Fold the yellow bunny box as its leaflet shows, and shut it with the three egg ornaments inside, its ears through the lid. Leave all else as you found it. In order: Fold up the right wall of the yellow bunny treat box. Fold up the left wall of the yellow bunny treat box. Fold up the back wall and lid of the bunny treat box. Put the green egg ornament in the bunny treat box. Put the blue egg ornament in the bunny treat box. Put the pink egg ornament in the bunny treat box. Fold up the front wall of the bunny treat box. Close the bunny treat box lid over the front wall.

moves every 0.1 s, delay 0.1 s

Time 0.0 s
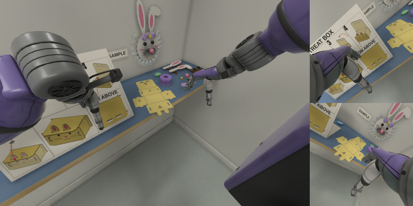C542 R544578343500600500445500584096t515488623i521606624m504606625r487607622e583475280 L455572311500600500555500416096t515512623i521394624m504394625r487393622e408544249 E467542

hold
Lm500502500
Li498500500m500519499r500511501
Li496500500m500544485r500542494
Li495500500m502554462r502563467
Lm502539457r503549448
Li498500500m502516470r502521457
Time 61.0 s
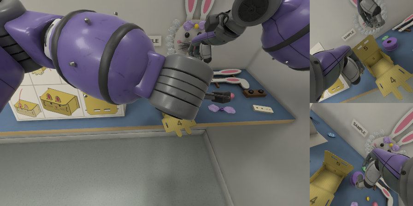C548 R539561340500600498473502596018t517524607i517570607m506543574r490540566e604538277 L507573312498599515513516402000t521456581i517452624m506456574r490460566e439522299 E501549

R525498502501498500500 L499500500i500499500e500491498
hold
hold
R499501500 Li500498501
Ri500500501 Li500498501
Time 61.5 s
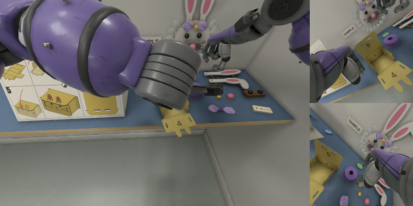C549 R550561341500600500469500595018t517524607i517570607m506543574r490540566e610538271 L505573310499599510514511402000t521456581i518455624m506456574r490460566e436518298 E501549

Rt501497505i499504507
Rt501487514i498516515
Rt501475517i498528515
Rt498471510i500526508
Rt499479502
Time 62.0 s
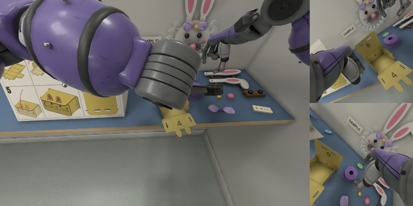C549 R550561341500600500470500595041t518510621i515588623m506543574r490540566e610538271 L505573311499599510514511402000t521456581i518453624m506456574r490460566e436518298 E501549

Rt498490499i501507499
Rt499495499i500503499
hold
hold
hold
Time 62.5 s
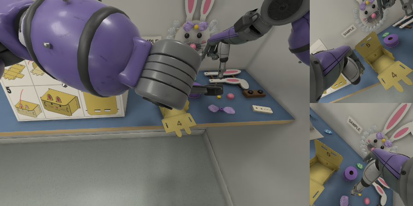C548 R550561341500600500470500595070t516488623i515603624m506543574r490540566e610538271 L505573311499599510514511402000t521456581i518453624m506456574r490460566e436518298 E501549

Lt500500501i499497501
Lt500501515i498484503
Lt497516537i497465504
Lt495544541i498455501
Lt496549525i500459496
Lt498538505
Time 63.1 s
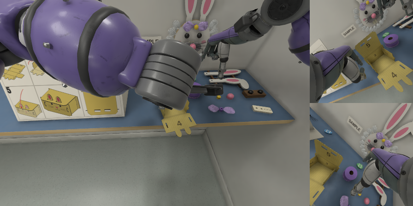C548 R550561341500600500470500595070t516488623i515603625m506543574r490540566e610538271 L505573311499599510514511402020t518473618i515420629m506456574r490460566e436518298 E501549

Lt499518497i500487496
Lt499508498
hold
hold
R502506508503500499500t500508502i500498501 L485498500499511501500t500492502i500501500
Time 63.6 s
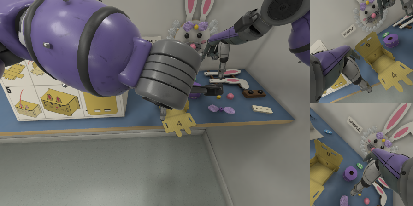C548 R550561341500600500470500595070t516488623i515603624m506543574r490540566e610538271 L505573311499599510514511402069t515512623i515399625m506456574r490460566e436518298 E501549

R504513516505500497500t500513502i500492501 L469496499499523502500t500486502i500506500
R503517520507501496500t500516501i500488501 L459494499499529502500t500484501i500509500
R503518522508501496500t500512500i500488500 L457493499498531502500t500488500i500507499
R505519523508501496500t500510500i500490500 L457493499498532503500t500496499i500509499
R506519523508501496500t500503500i500497500 L457493498498532503500t500496500i500504500e435508441
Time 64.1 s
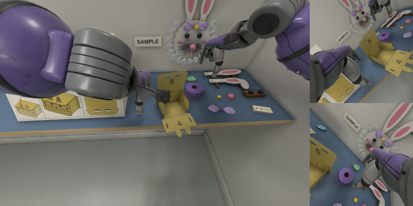C549 R552567349505599509470493595047t516505625i515591626m506543574r490540566e610542272 L490571310499600509476508403047t515495625i515409626m506456574r490460566e409520286 E501549

R506518523508501496500t500508500i500493500m500500498r500500498 L455494498498531503500t500498500i500501500e446509439
R505519522508501496500t499502500i499497500m500500501r500499500 L453494498498531502500t500493500i500504500m500500499
R504517521507501496500t500503500i500497500m500500501r500499500 L451495496500527502500t500499500i500502500m499500500
R502517519505501496500t500498500i500501500r500500501 L446498494502524503500t500497500i500504500m500500499
R500514517 L442499492503522503500t500502500i500499500m500500501
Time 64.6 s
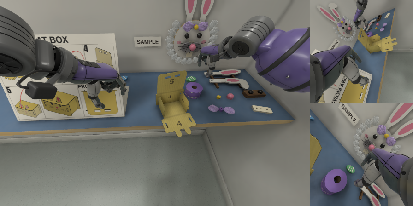C549 R555577363513597523471482594036t515512625i515583626m506543574r490540566e606548274 L463568308498600508426504433039t515489624i515416625m506456574r490460566e380528248 E501549

R497512514 L441500490503521503500i500499500
R496511514500500500500 L441501490503520504500
R496511513499500499500 L440501490503520504500
R496512513498500499500e490500510 L439501490503520504500
R496511513 L441500491503520504500
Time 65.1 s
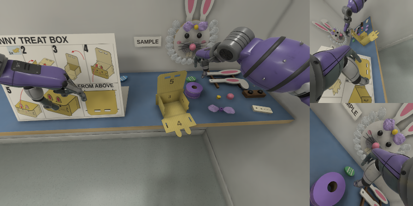C548 R554583370515596523471482594038t515510625i515584626m506543575r490540566e601550278 L435568304498599515408504461040t515491624i515415625m506456575r490460566e375533228 E501549

R496510513499500500500 L443500491503520504500
R497509511499500500500 L451501492502517503500
R498506506 L470501495501511503500
Re498501501 Le500503502
hold
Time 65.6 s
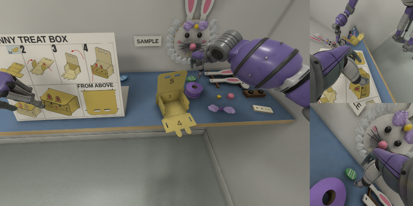C549 R552587375515597521471485594038t515510625i515584626m506543575r490540566e597550282 L410567299499598522401501490040t515491624i515415625m506456575r490460566e375534219 E501549

L501500500
hold
R500501501499500499500
R500509504495500498500
R499518508491500497500
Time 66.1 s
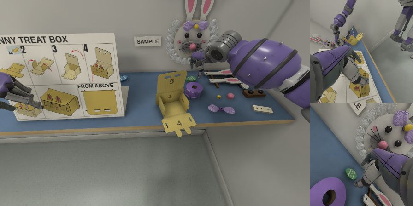C548 R552588375516597520471485594038t515510625i515584626m506543575r490540566e596550282 L410568299498598521400500491040t515491624i515415625m506456575r490460566e375535220 E501549

R498523509490500497500
R498522507491501498500
R499518504495501498500
R500514501498500499500
R501508500
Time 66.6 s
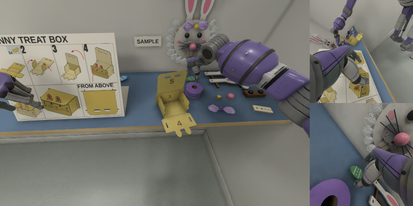C549 R551598378520598506471500596038t515510625i515584626m506543575r490540566e587552288 L410568299498598521400500491040t515491624i515415625m506456575r490460566e375535220 E501549

hold
hold
hold
R500501500t500505500i500496500
Rt500510500i500490500
R500501500t500511500i500489500
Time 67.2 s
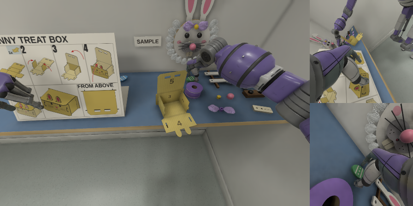C548 R551600378520598506471500596035t515513625i515581626m506543575r490540566e587553288 L410568299498598521400500491040t515491624i515415625m506456575r490460566e375535220 E501549

Rt500510500i500488500
R500501500t500508500i500493500
Rt500500499i501496499
Rt500505498i501492498m500500498r500500499
Rt501510497i502487497m500500497r500500497
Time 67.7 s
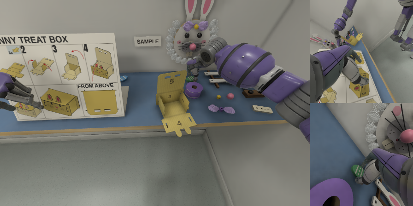C548 R551600378520598506471500596023t515520625i515573626m506543574r490540566e587553288 L410568299498598521400500491040t515491624i515415625m506456575r490460566e375535220 E501549

Rt501513497i501487497m500500497
Rt501513498i501487497m500500497r500500497
Rm500500497r500500497
Ri502487497m500500497r500500497
R500499500m500500497r500500497
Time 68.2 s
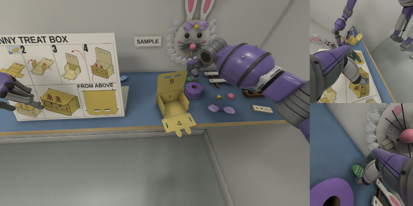C548 R551600378520598506471500596021t515521624i515571625m506543569r490540561e587553288 L410568299498598521400500491040t515491624i515415625m506456575r490460566e375535220 E501549

R500489498501500500500
R501477496503500501500m500500497r500501497
R503466490505500502500e519486492
R505461483506500502500m500500497r500501498
R508464470504500501500
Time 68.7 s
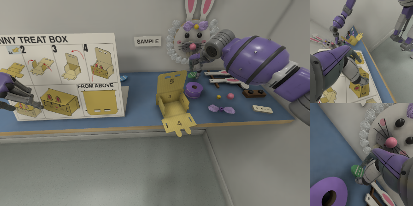C549 R552590375518598511471495595021t515521624i515571625m506544565r490541557e592550286 L410568299498598521400500491040t515491624i515415625m506456575r490460566e375535220 E501549

R508471458500500500500m500501498r500501499
R503483449497501500500
R496492443495501499500
R490499440495501499500
R485501440495501499500e515496484
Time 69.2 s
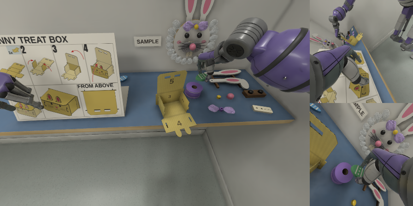C548 R553580348519598510472496596022t515521624i515571625m506545563r490542556e608546273 L410568299498598521400500491040t515491624i515415625m506456575r490460566e375535220 E501549

R478500444496501499500e507496493
R469499450497500499500e497499504
R458500459e485503517
R450502468e471505529
R450507479e465508532
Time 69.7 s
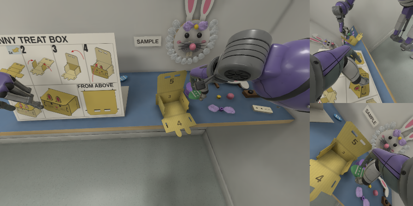C548 R538579325520598507472499596022t515521624i515571625m506545563r490542556e608545273 L410567299498598521400500491040t515491624i515415625m506456575r490460566e375535220 E501549

R456512489e465510528
R471524498e475514516
R485533506
R495535509
R498531508
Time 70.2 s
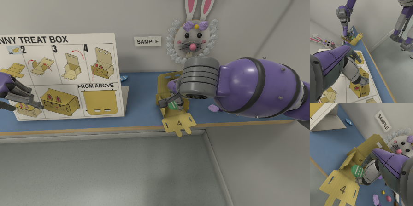C549 R522592323521598506472500596022t515521624i515571625m506545563r490542556e593554283 L410568299498598521400500491040t515491624i515415625m506456575r490460566e375535220 E501549

R499524506
R499516504
R499508502
hold
R500500500
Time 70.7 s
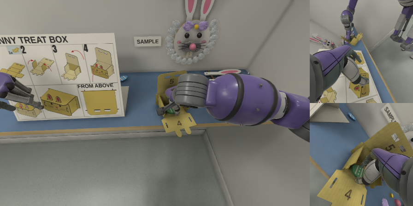C549 R521600325520598506472500596022t515521624i515571625m506545563r490542556e593557282 L410568299498598521400500491040t515491624i515415625m506456575r490460566e375535220 E501549

hold
Rt502510498i501491498r500501500
Rt500503500i500497500
R500500499t500499500i500501500r500499500
Rt499499500i500501500r500499500
R500499499t499498500i500502500
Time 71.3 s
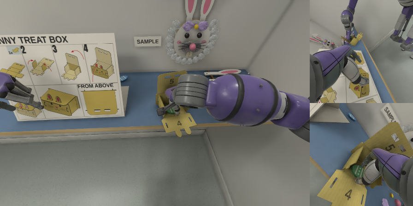C548 R521600325520598506472500596024t515519625i515573625m506545563r490542556e593558282 L410568299498598521400500491040t515491624i515415625m506456575r490460566e375535220 E501549

R500494500t500498500i500502500
R501487499t500496500i500504500m500500502r500500502
R502477495m500499506r500499505e502487503
R503467490i500503500r500498506e504482504
R505462487499497501500m500500506r500499506e508481500
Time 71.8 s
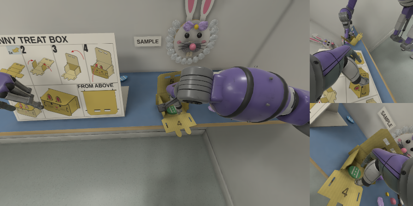C549 R522593323520598506472500596030t515516625i515577625m506544567r490541560e593555283 L410568299498598521400500491040t515491624i515415625m506456575r490460566e375535220 E501549

R508461485498493501500m500500506r500500505e514479495
R513465485497485503500r500500503
R517472486496478504500
R520474485495474505500m500500501r500500501
R520476485495473506500
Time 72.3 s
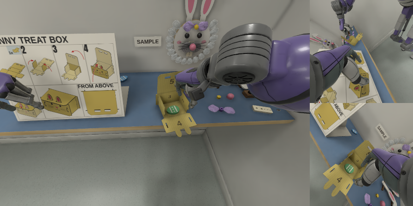C548 R528575316514599506449502586031t515515624i515578625m506543574r490540565e604545277 L410568299498598521400500491040t515491624i515415625m506456575r490460566e375535220 E501549

R520475486494472506500
R520476487494473506500
R519476488495474506500
R516480489496478506500
R510488493497486504500
